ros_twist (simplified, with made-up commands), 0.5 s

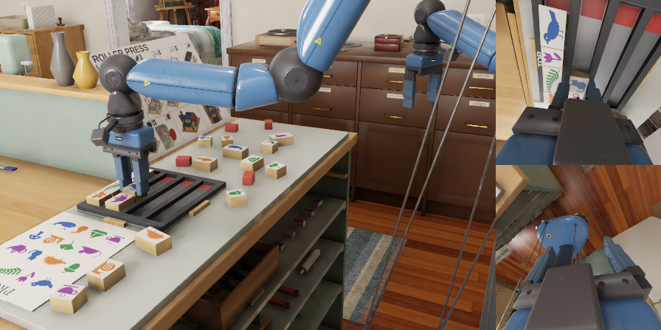R 314 -216 106, 0 0 -100, 0 -100 0, 94. L 399 581 53, 0 -1 -100, -91 -42 0, 33. Base. Camera -479 929 456, 76 -54 -37, -59 -81 -3

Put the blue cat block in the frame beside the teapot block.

right_twist: {linear: {x: 0.000, y: 0.000, z: 0.000}, angular: {x: 0.00, y: 0.00, z: 0.00}}
right_gripper: {position: 0.094}
left_twist: {linear: {x: -0.005, y: 0.009, z: -0.007}, angular: {x: 0.00, y: 0.00, z: 0.00}}
left_gripper: {position: 0.048}
cmd_vel: {linear: {x: 0.000, y: 0.000}, angular: {z: 0.000}}
